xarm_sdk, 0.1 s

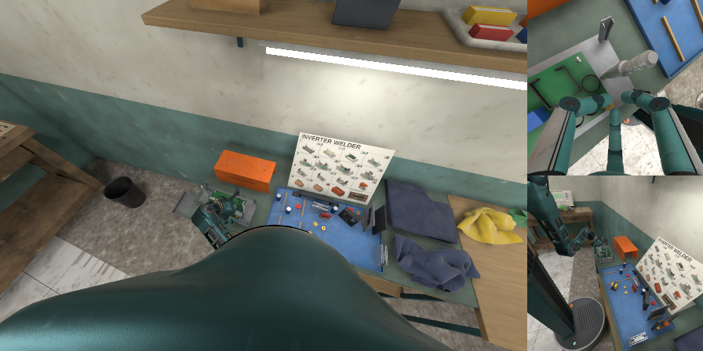R 354 186 48, 11 -42 -90, -93 -36 5, 19, tips 0 -14 150, 17 10 153, -17 10 153. Base. Camera 96 12 852, 53 10 -84, 19 -98 0
arm.set_servo_cartesian([353.9, 185.8, 47.5, 176.6, -25.6, -67.6])
arm.set_gripper_position(109)
arm.move_thumb(0.0, -14.1, 149.6)
arm.move_index(16.6, 9.6, 152.6)
arm.move_middle(-17.4, 10.1, 152.6)
base.move(0.0, 0.0, 0.0)

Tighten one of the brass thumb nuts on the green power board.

arm.set_servo_cartesian([356.5, 186.0, 44.5, 176.9, -25.6, -58.0])
arm.set_gripper_position(0)
arm.move_thumb(0.0, -7.5, 147.1)
arm.move_index(-0.1, 0.0, 143.6)
arm.move_middle(-1.7, 1.0, 144.1)
